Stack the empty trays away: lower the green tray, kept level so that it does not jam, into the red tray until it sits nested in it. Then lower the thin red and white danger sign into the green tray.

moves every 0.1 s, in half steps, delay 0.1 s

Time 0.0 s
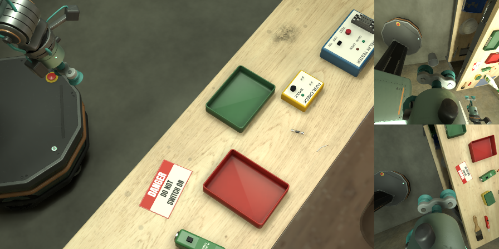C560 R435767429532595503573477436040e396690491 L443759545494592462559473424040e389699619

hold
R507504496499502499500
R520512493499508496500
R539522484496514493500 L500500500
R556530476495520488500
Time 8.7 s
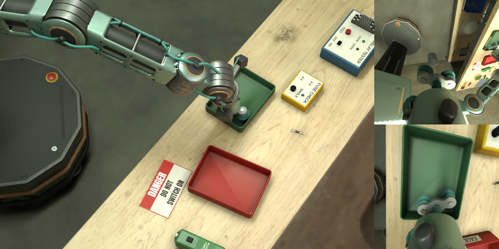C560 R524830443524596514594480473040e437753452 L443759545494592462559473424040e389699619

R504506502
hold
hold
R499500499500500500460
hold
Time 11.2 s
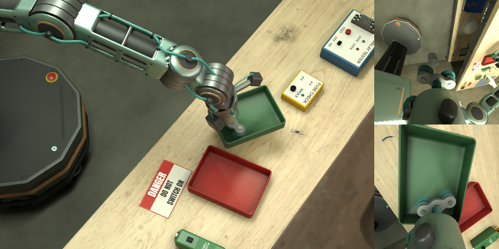C560 R521815422526597497562481424000e433742447 L443759545494592462559473424040e389699619

R489500458499534499500
R487500458499534499500
R487500458499534499500
R485500460499534499500
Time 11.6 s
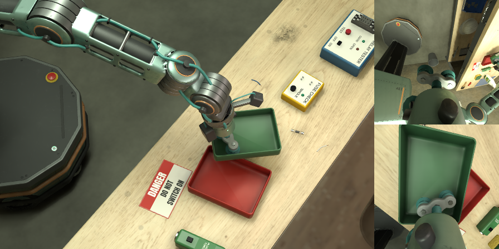C560 R518815413524597491540482410000e433743445 L443759545494592462559473424040e389699619

R484502461499536499500
R484502461497536500500
R484506461497534500500
R483510464499532499500
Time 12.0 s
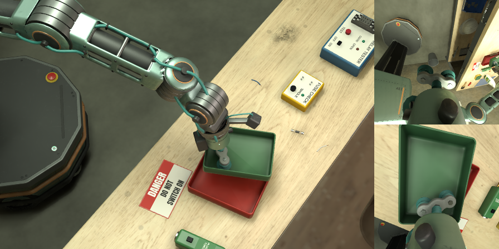C560 R514816404519597485514482403000e432745443 L443759545494592462559473424040e389699619

R486514470499528499500
R487518477497522500500
R491522484496514498500
R498520491496508498500
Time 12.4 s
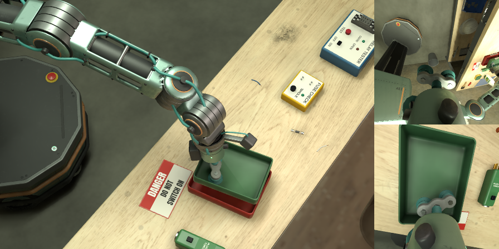C560 R511819398515597481495482402000e433748441 L443759545494592462559473424040e389699619

R499512496
hold
R501500499497500497500
hold
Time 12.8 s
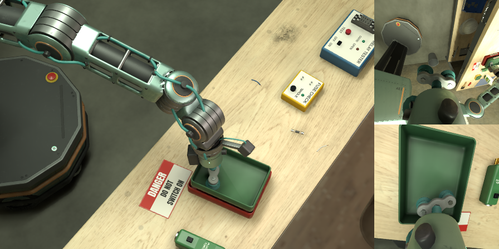C560 R511822397515597480493481402000e433749441 L443759545494592462559473424040e389699619

hold
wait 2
R503500500
hold
hold
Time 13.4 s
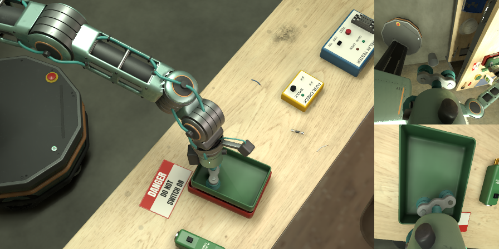C560 R511822397515597480493481402000e433750441 L443759545494592462559473424040e389699619

hold
R500502503
R498506507
R498510504
R500514500
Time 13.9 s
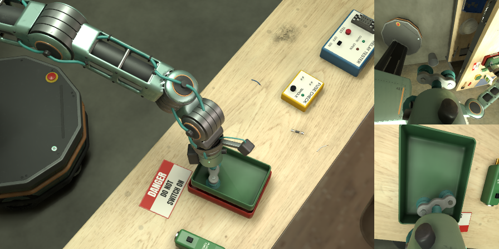C560 R511822398515597480493481402000e433749441 L443759545494592462559473424040e389699619

R501518499
R501520499
R499522499
R500522500
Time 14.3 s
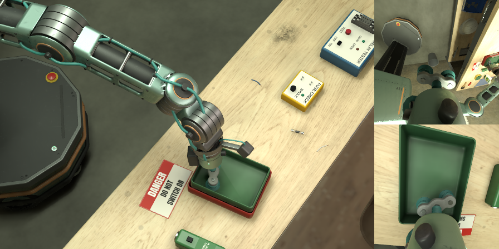C560 R511827398515597480493481402000e433752441 L443759545494592462559473424040e389699619

R500518500
R501512499
R501506499
hold
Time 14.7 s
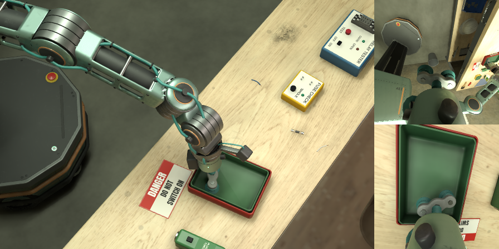C560 R511830398516597480493481402000e433753441 L443759545494592462559473424040e389699619

hold
R501502499500500500530
hold
hold
hold
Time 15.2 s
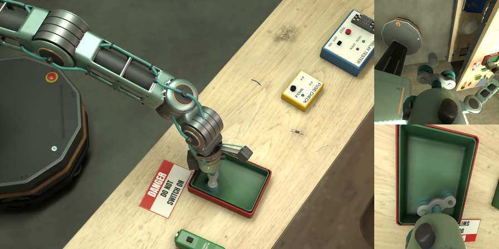C560 R511830398515597480492481402040e433754441 L443759545494592462559473424040e389699619

hold
hold
hold
hold
R497494503
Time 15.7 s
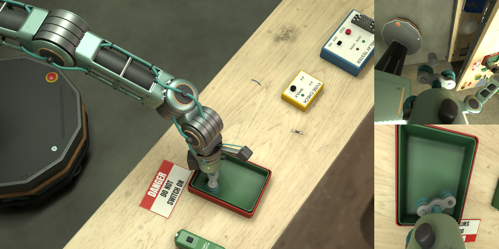C560 R511830398515597480492481402040e434754441 L443759545494592462559473424040e389699619

R494482508
R492464510
R495444507500498503500
R489436502497492508500
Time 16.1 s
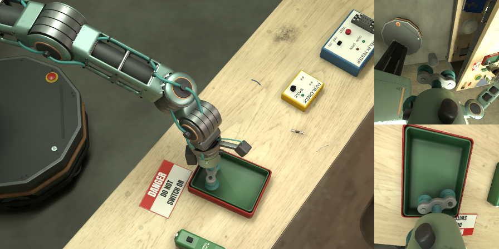C560 R509823399515597480493481402040e432746441 L443759545494592462559473424040e389699619

R474438502495482515500
R456452502496478522500
R438474502496476525500
R429496502495476524500
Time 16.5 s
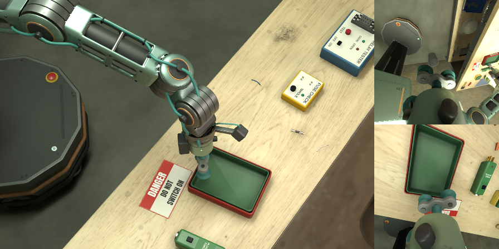C560 R500813400504597478512478403040e430735444 L443759545494592462559473424040e389699619

R430514503496478522500
R443528503499480523500
R462536502499482520500
R477534502498486515500
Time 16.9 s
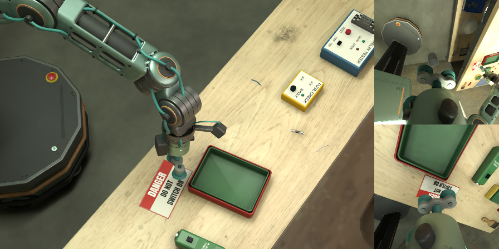C560 R488818400492597475530479407040e429731447 L443759545494592462559473424040e389699619

R487526501499492511500
R494514500500496506500
hold
R499500501
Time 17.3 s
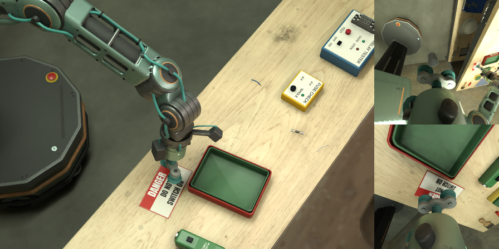C560 R486822400488596474536480409040e430733448 L443759545494592462559473424040e389699619

hold
hold
hold
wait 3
R499514499
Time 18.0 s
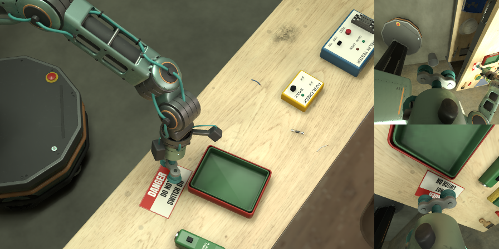C560 R486821400488596474535480409040e430733448 L443759545494592462559473424040e389699619

R499530499
R500534497
R500532497
R497524497
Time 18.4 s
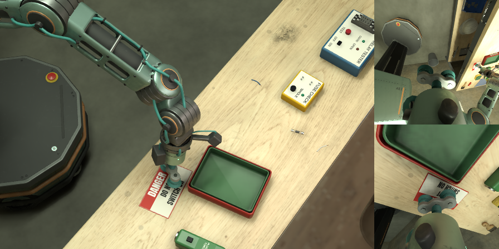C560 R486828400488596474535480409040e431737447 L443759545494592462559473424040e389699619

R496518496
R496514493
R496512493
hold
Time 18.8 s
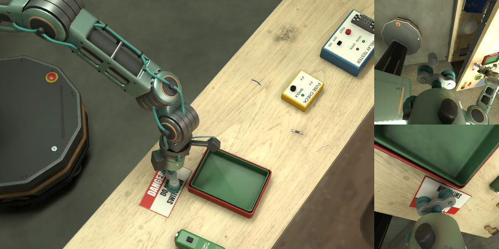C560 R485832399488596474535480409040e432739445 L443759545494592462559473424040e389699619

R499504499
hold
R500502500500500500460
hold
hold
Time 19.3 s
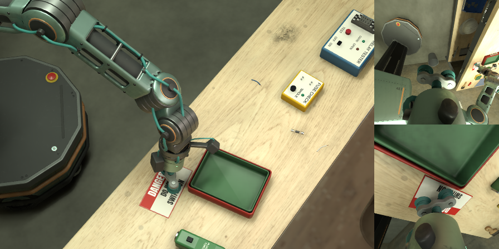C560 R485832398489596474535480409040e432740445 L443759545494592462559473424040e389699619

R500500500
hold
hold
hold
